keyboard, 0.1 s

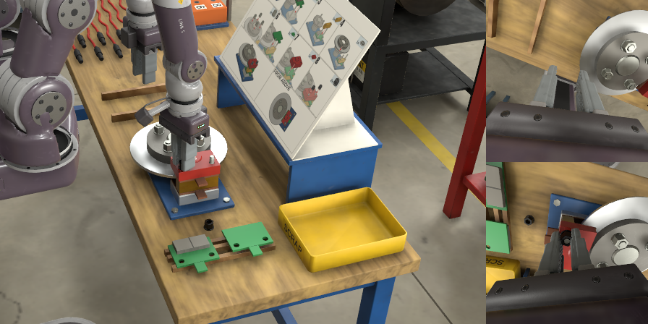R -65 955 1300, 0 100 1, -70 0 72, 16. L -166 897 1535, 0 100 0, 58 1 -81, 32. Base. Camera 1070, 3 59 81, 100 -6 0

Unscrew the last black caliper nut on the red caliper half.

R> q12 x16
